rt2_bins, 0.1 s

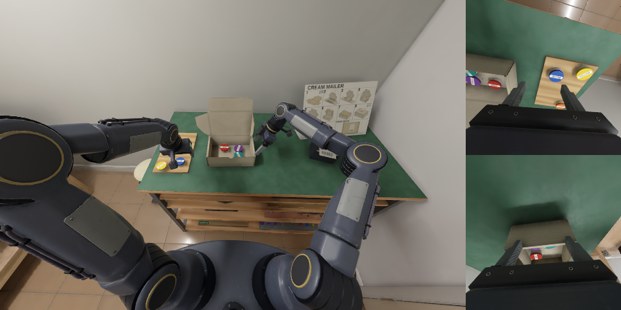R 600 -99 84, -2 44 -90, -100 -1 1, 89. L 485 238 132, 36 5 -93, -14 99 0, 72. Base. Camera 49 2 655, 65 2 -76, 3 -100 0

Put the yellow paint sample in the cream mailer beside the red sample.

0 128 128 128 128 128 128 47 122 144 128 128 128 128 87 128 128 128
